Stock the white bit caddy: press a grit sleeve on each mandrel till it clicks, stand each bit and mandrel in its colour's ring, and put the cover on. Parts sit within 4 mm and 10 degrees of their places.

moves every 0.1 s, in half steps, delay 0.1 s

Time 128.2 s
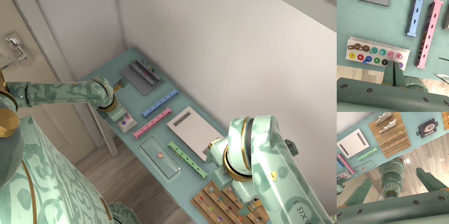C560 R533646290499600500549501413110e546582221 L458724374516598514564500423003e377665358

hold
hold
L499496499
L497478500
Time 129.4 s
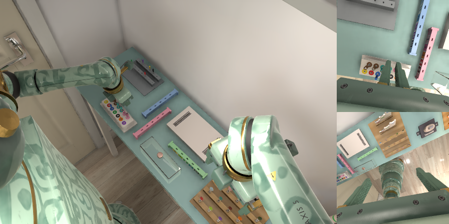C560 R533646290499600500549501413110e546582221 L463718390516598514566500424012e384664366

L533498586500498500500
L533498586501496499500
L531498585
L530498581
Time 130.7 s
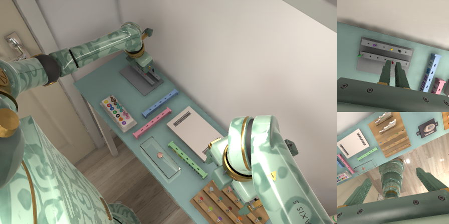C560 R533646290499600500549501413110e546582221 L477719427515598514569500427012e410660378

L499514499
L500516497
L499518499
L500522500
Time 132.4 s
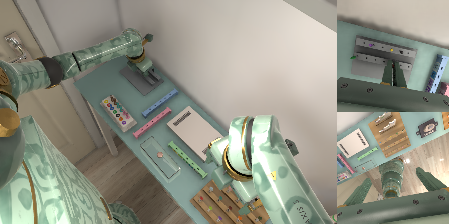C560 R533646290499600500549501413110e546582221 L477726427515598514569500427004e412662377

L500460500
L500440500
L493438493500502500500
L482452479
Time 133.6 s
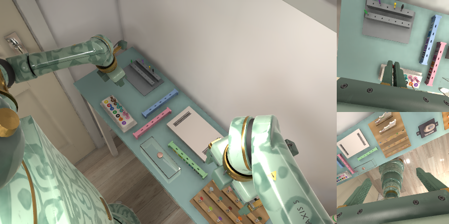C560 R533646290499600500549501413110e546582221 L457711404516598514566500425004e380657371

L447502439
L460504455500502500500
L476506473
hold
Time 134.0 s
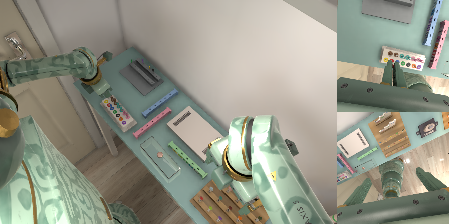C560 R533646290499600500549501413110e546582221 L445711390516598514565500424004e367654364

hold
L500500500
hold
L499510499
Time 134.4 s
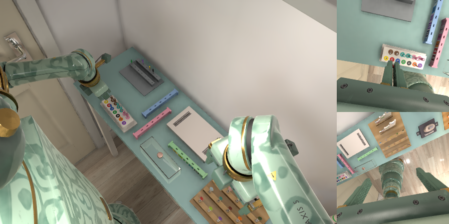C560 R533646290499600500549501413110e546582221 L445712390516598514565500424004e366654363

L500528500
L500538500
L500534497
L500526497
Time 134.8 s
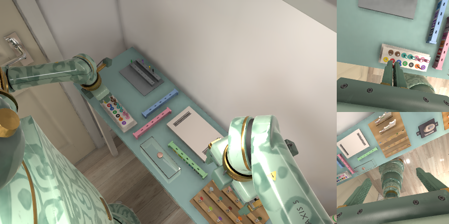C560 R533646290499600500549501413110e546582221 L445718390516598513565500424004e367656361

L500520500
L500518500
L500520500
L500518500
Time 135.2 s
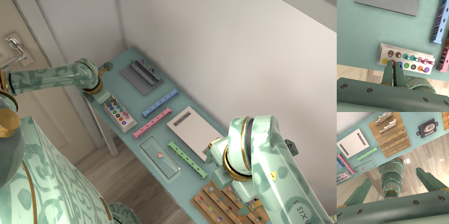C560 R533646290499600500549501413110e546582221 L445722390516598514565500424004e368658359

hold
L499502499
hold
L499502499499500501500
hold
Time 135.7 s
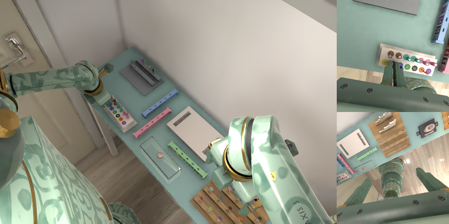C560 R533646290499600500549501413110e546582221 L445724390516598514565500424004e368659359

hold
L499502499500500500510
L499502499500500500507
hold
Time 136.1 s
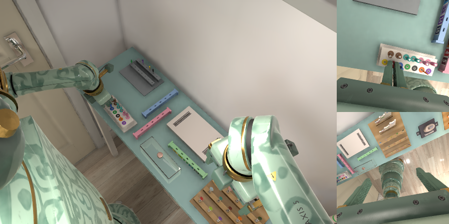C560 R533646290499600500549501413110e546582221 L445724390516598514564500424015e368659359

hold
L500486500e499500499
L500466500
L501462507
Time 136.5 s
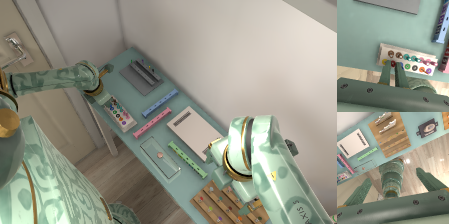C560 R533646290499600500549501413110e546582221 L445724390516598513564500424011e368659359

L507472524
L514486545500498500500
L520496565
L526500576500498500500
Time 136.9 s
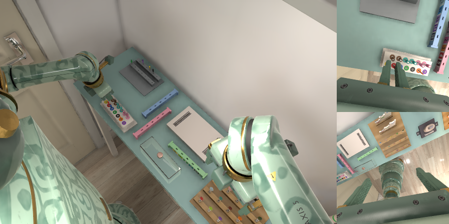C560 R533646290499600500549501413110e546582221 L446718395516598514565500424011e370657363

L529498585
L529498588500498500500
L529498588e560506531
L529498588501498499500
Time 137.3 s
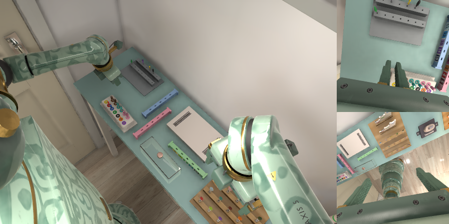C560 R533646290499600500549500413110e546582221 L452718413515598513566500425011e380657372

L530500586501498499500
L529500585
L527498581500498500500
L524502566
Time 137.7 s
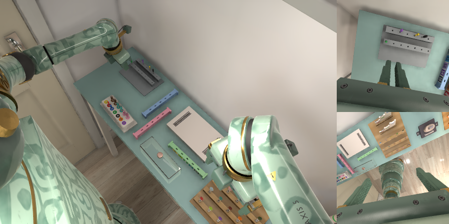C560 R533646290499600500549500413110e546582221 L458718432515598513567500426011e394657378

L519506549503498500500
L510508530503498500500
L503504511
hold
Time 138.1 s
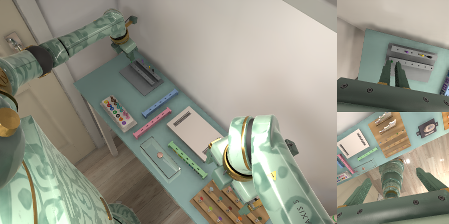C560 R533646290499600500549500413110e546582221 L462719443515598513568499427011e406655382

hold
L500500500
hold
hold
L499506499
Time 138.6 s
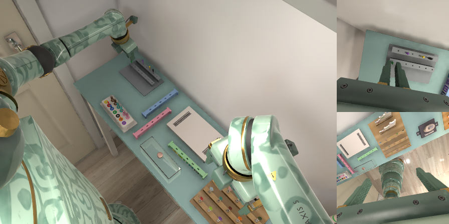C560 R533646290499600500549501413110e546582221 L462719443515598514568500427011e406656382

L499514499
L499518499
L499518499
L500522497
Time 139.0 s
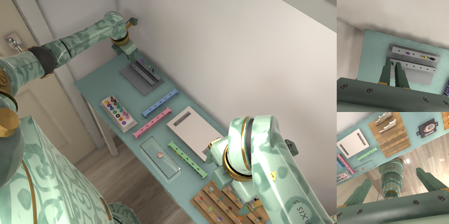C560 R533646290499600500549501413110e546582221 L462721443515598514568500427011e407656382

L501524499
L500516500
hold
hold
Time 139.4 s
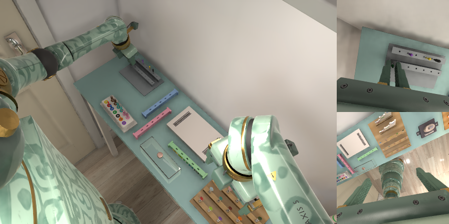C560 R533646290499600500549501413110e546582221 L462726443515598514568500427011e409657381

hold
L500500500500500500497
hold
L499498499500500500497
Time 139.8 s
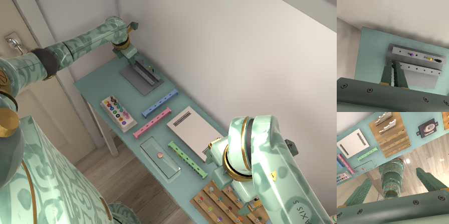C560 R533646290499600500549501413110e546582221 L462726443515598514568500427007e409657381

L499498499
hold
hold
L500492500
L500478500500500500505
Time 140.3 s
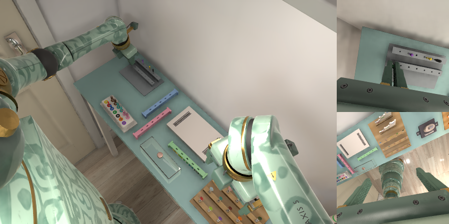C560 R533646290499600500549501413110e546582221 L462726443515598514568500427005e409657381

L499460499
L499440499
L499438490
L494452475500502500500
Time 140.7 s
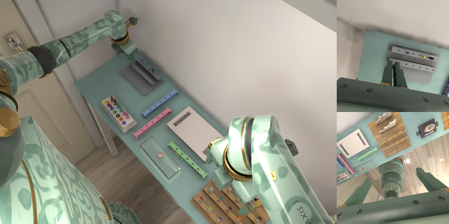C560 R533646290499600500549501413110e546582221 L462718443515598514568500427005e405655382

L490472451
L486488427
L483498410497502500500e441510472
L483500401e440510469
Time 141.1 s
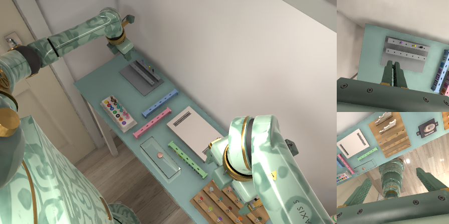C560 R533646290499600500549501413110e546582221 L461711436515598515568501426005e395655380

L481500397499502501500e442506468
L481500397
L481502397499502499500
L481502397
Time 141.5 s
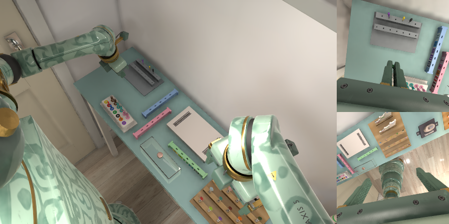C560 R533646290499600500549501413110e546582221 L457711414515598515567501425005e382656374

L483500401499502501500
L483500407499502501500e469508466
L484502419
L490506439500502500500
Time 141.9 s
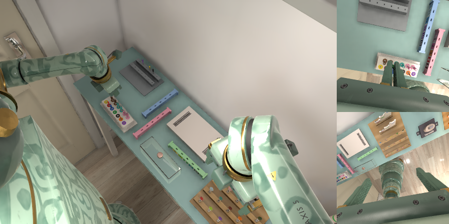C560 R533646290499600500549501413110e546582221 L453711391516598514565500424005e374657367

L494506463
hold
hold
hold
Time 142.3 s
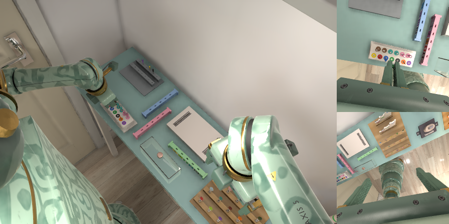C560 R533646290499600500549501413110e546582221 L451712382516598514565500424005e371658363

hold
L499518499
L500536500
L500538500
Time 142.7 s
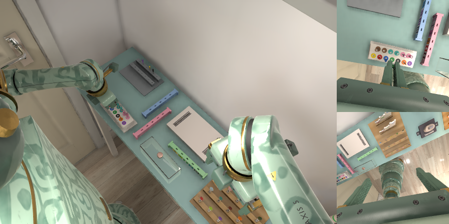C560 R533646290499600500549501413110e546582221 L451715382516598514565500424005e371659362

L500530500
L499522499
L499518499
L500520500
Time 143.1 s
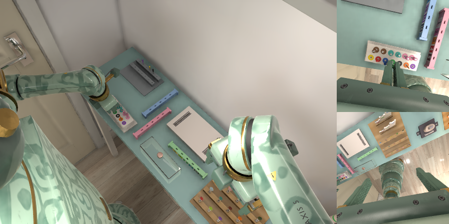C560 R533646290499600500549501413110e546582221 L451721382516598514565500424005e372661360

L500520500
L500512500
L500504500
hold
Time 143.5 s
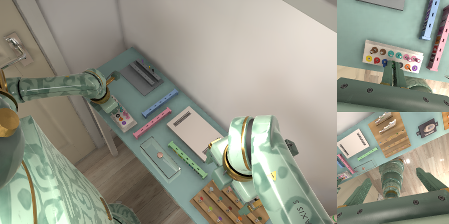C560 R533646290499600500549501413110e546582221 L451724382516598514565500424005e372662358

hold
L500500500499500499510
L500500500499500499506
hold
hold
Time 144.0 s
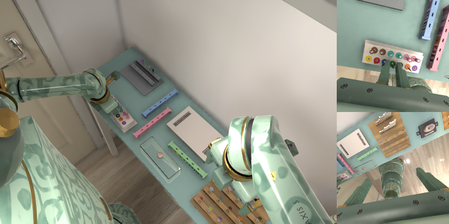C560 R533646290499600500549501413110e546582221 L451724382516598513565500424015e372662358

L499486499
L499466499
L504462507e504494513
L516474521
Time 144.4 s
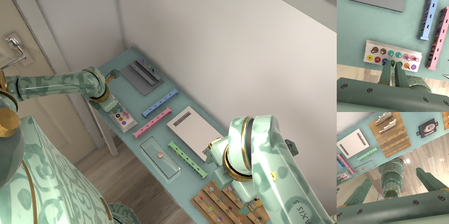C560 R533646290499600500549501413110e546582221 L451721382516598513565500424011e372661360

L528488539
L541496558500498500500
L550498572
L554498579500498500500
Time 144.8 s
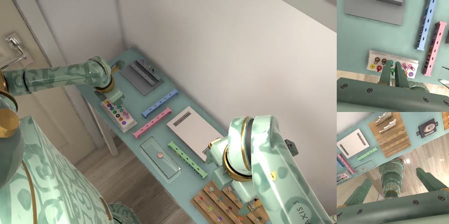C560 R533646290499600500549501413110e546582221 L457718390516598513565500424011e378661365

L555500578e574510528
L557500579500498500500e578510524
L557498579
L557498579
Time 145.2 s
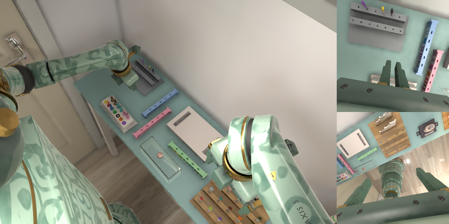C560 R533646290499600500549500413110e546582221 L469718407515598513566500425011e394663371

L555498578501498499500
L554500573
L544502561503498500500
L533508547
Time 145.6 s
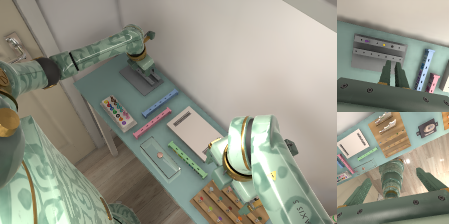C560 R533646290499600500549500413110e546582221 L479718422515598513567499426011e412661377

L518510527
L507504510
hold
L499500499500498500500
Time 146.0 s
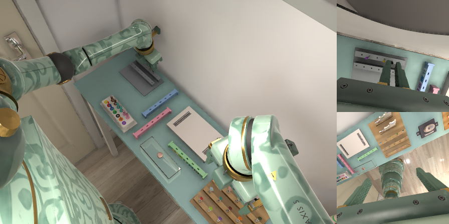C560 R533646290499600500549500413110e546582221 L486719431515598514568500426011e421659379

hold
L500500500
hold
L500502500
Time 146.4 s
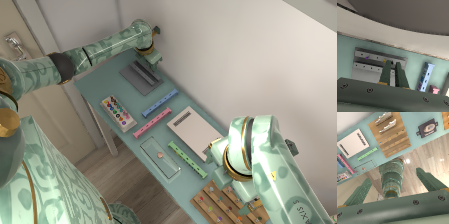C560 R533646290499600500549501413110e546582221 L486719431515598514568500427011e421659379

L500508500
L500514500
L500516500
L500520500
